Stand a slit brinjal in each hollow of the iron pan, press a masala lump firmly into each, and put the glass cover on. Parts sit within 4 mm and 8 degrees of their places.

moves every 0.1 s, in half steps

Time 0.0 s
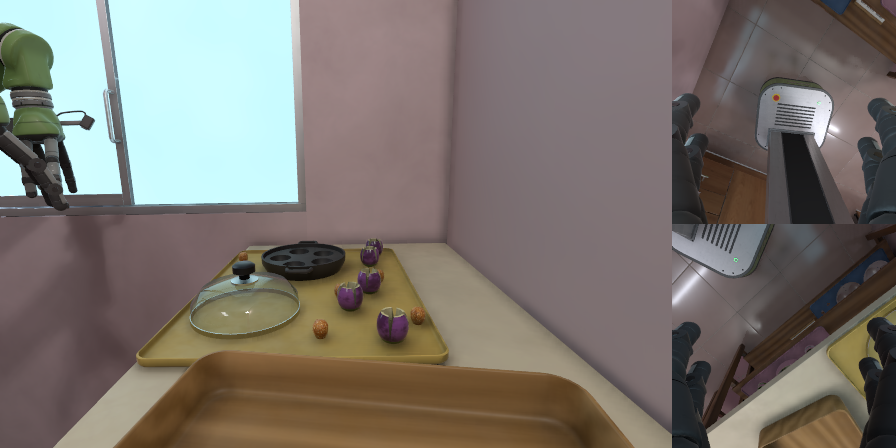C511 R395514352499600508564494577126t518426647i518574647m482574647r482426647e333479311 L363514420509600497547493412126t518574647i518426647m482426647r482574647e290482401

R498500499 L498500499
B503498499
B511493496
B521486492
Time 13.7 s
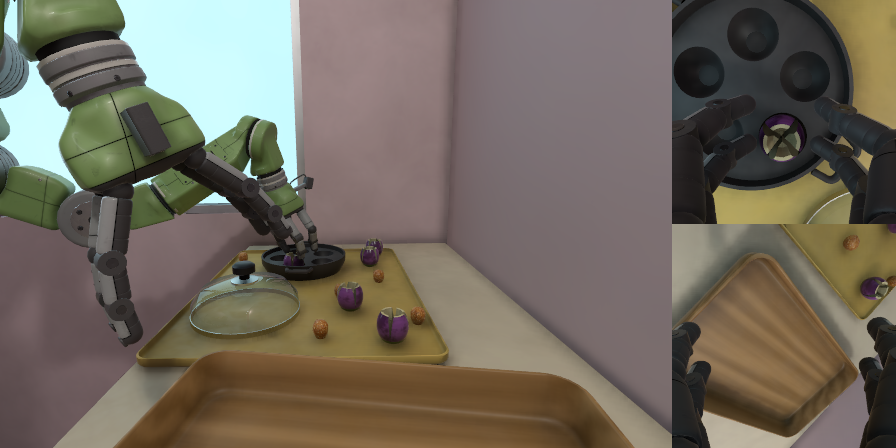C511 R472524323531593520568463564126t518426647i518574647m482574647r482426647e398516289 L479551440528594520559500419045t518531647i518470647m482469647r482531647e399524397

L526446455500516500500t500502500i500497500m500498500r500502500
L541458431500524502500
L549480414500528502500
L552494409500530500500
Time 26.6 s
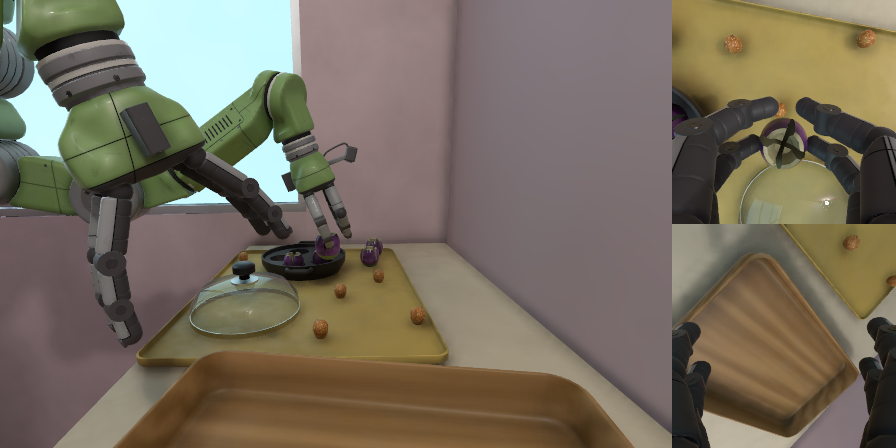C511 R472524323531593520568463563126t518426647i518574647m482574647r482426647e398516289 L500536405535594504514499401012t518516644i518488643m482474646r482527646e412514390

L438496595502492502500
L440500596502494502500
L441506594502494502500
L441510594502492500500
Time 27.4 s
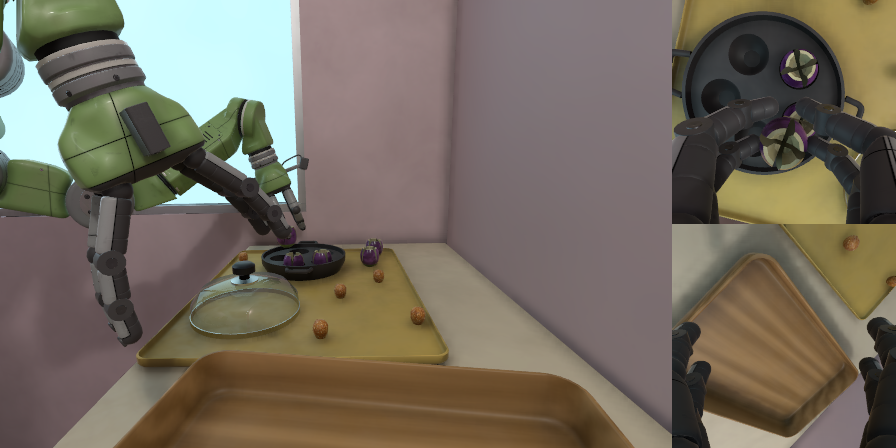C511 R472524323531593520568463564126t518426647i518574647m482574647r482426647e398516289 L475542446534594508524499403012t518516644i518488643m482474646r482527646e398518402

L463534557
L476528536500496500500
L486514515
hold
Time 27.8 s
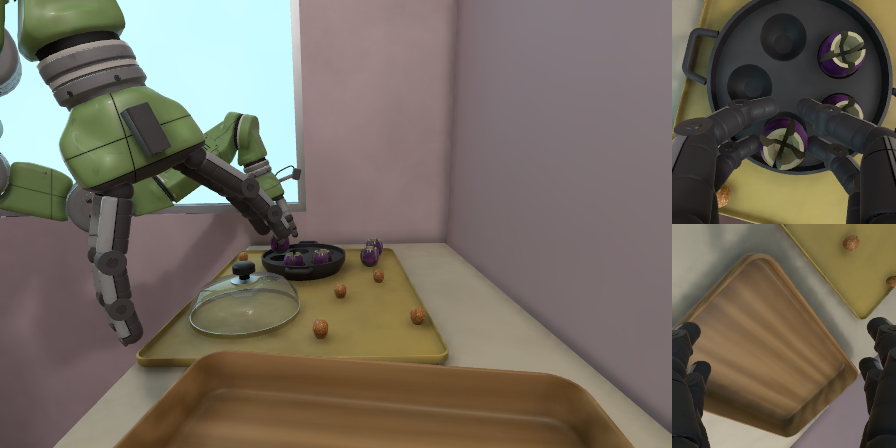C511 R472524324531593520568463564126t518426647i518574647m482574647r482426647e398516289 L470547453534594508527499404012t518516644i518488643m482474646r482527646e395520404

hold
hold
hold
hold
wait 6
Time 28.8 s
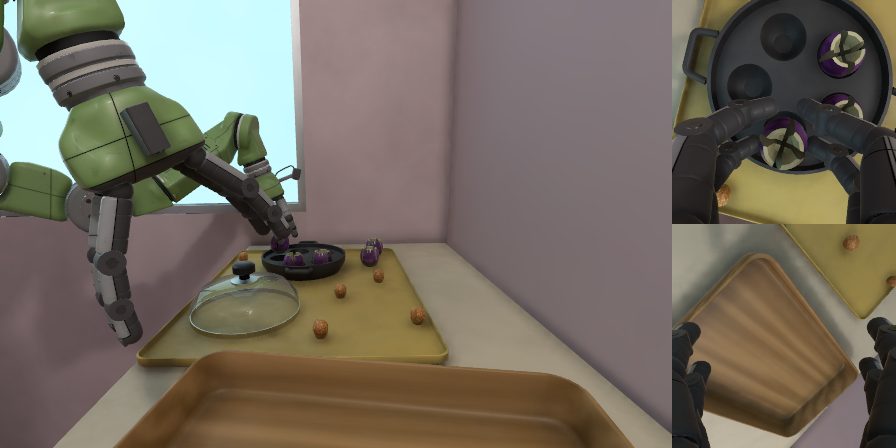C511 R472524323531593520568463564126t518426647i518574647m482574647r482426647e398516289 L470547453533594509527499404012t518516644i518488643m482474646r482527646e395520404

L500508498
L500518498
L500526498
L498528498
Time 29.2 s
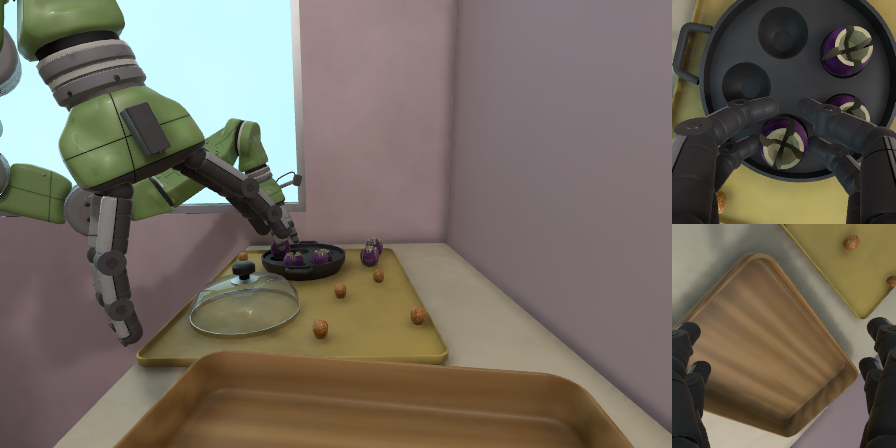C511 R472524323531593520568463564126t518426647i518574647m482574647r482426647e398516289 L471551453533594508527499404012t518516644i518488643m482474646r482527646e395522403

L498526498t500504501i500496501m500509498r500491498
L498518498t500510503i500488503m500501500r500498500
L498510498t500513502i500483503m500496500r500504500
L498506500t500511502i500485503r500504500
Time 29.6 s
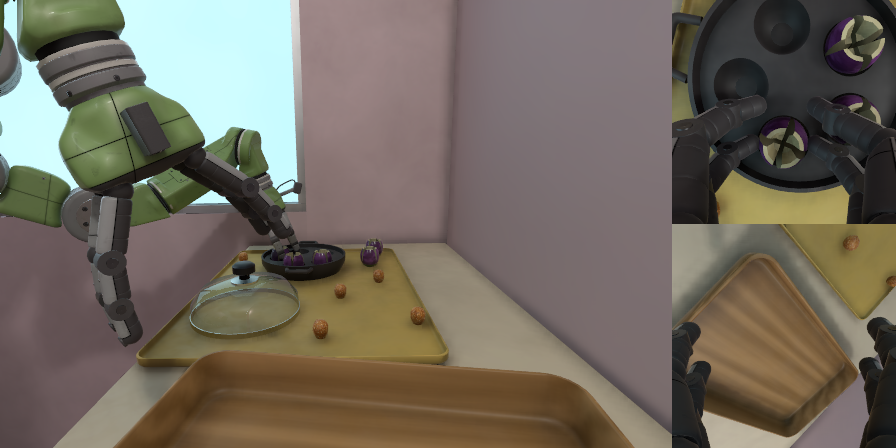C511 R472524323531593520568463564126t518426647i518574647m482574647r482426647e398516289 L471555453533594509527499404036t518527646i518476646m482471646r482529647e394524402

Li500491501m500496500r500504500
L498500500502500500500m500498500r500502500
hold
hold
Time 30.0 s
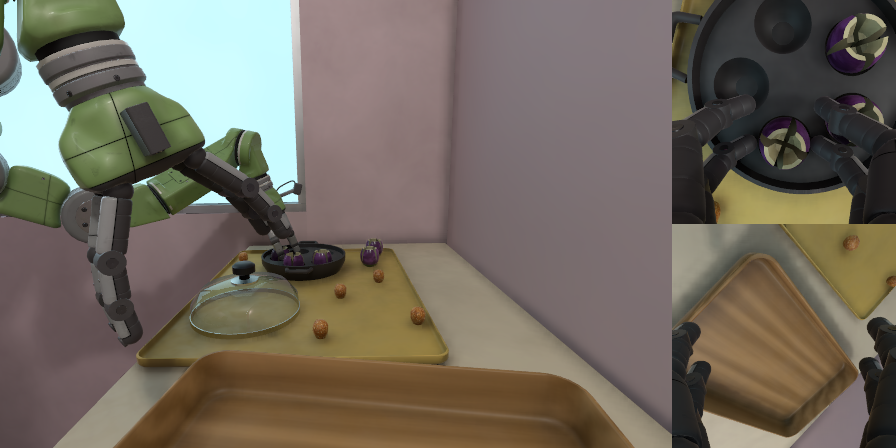C511 R472524323531593520568463564126t518426647i518574647m482574647r482426647e398516289 L471555453533594509527500404045t518531647i518470647m482469646r482531647e394524402

L498482498
L502464498
L521448498500494498500r500499500
L543444499500488500500t500502500i500498500m500498500r500502500
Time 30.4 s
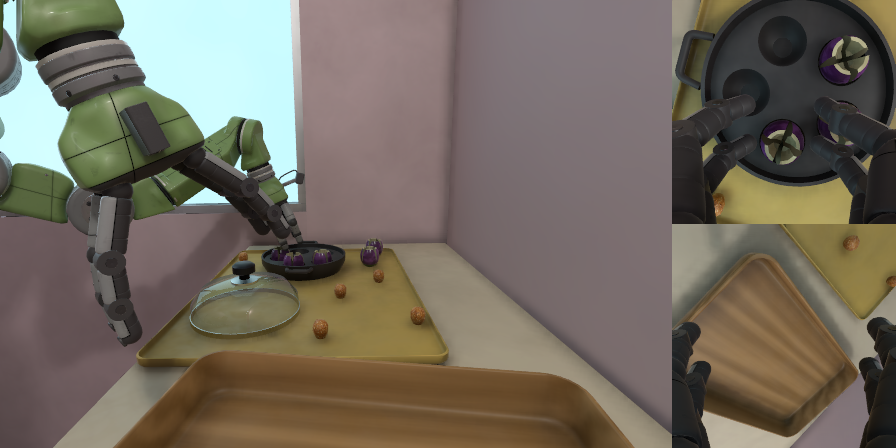C511 R472524323532593520568463564126t518426647i518574647m482574647r482426647e398516289 L474548453533594510529500404046t518531647i518469647m482469646r482531647e396521403

L571456501500480500500
L589476503500474498500i500498500
L600494501500470498500
L602502502500470498500
